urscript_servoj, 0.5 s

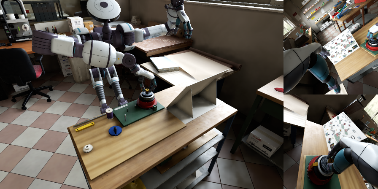R joints 142 33 -114 113 89 -36 21, 660 71 151, 2 1 -100, 47 88 2, 17, tips 21 38 153, 34 74 155, 9 78 154. L joints 124 95 -49 123 96 -95 30, 476 484 423, 0 0 -100, -100 0 0, 119, tips 21 14 152, 30 -130 154, 6 -130 154. Torso joints 399. Base. Camera 1467 -424 746, -72 41 -56, 49 87 0
servoj([2.4790, 0.5746, -1.9829, 1.9757, 1.5617, -0.6344, 0.3596]) # right
rq_move(218) # right
set_thumb([0.021, 0.038, 0.153]) # right
set_index([0.034, 0.074, 0.155]) # right
set_middle([0.009, 0.078, 0.154]) # right
servoj([2.1582, 1.6521, -0.8587, 2.1473, 1.6800, -1.6560, 0.5168]) # left
rq_move(0) # left
set_thumb([0.021, 0.014, 0.152]) # left
set_index([0.030, -0.130, 0.154]) # left
set_middle([0.006, -0.130, 0.154]) # left
set_torso([0.399])
set_base([0.000, 0.000, 0.0000])

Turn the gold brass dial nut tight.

servoj([2.4551, 0.5781, -1.9380, 2.0333, 1.2911, -0.7617, 0.7809]) # right
rq_move(250) # right
set_thumb([0.023, 0.046, 0.151]) # right
set_index([0.033, 0.069, 0.153]) # right
set_middle([0.009, 0.072, 0.152]) # right
servoj([2.1582, 1.6516, -0.8586, 2.1484, 1.6794, -1.6561, 0.5178]) # left
set_base([0.000, 0.000, -0.0001])
